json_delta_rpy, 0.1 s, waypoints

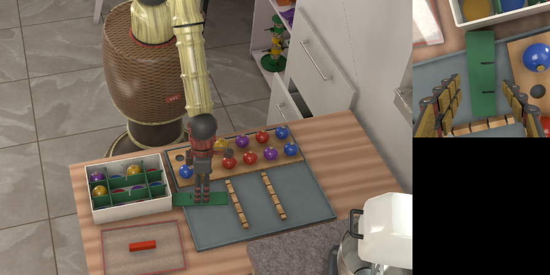R 666 -108 67, 1 0 -100, -93 37 -1, 67. Base. Camera 1717 -641 1557, -61 32 -73, 43 90 3

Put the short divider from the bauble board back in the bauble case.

{"arm": {"position": {"x": 0.0, "y": 0.0, "z": -30.0}}, "base": {"forward": 0.8, "left": -0.5, "turn_left": 0.0}}
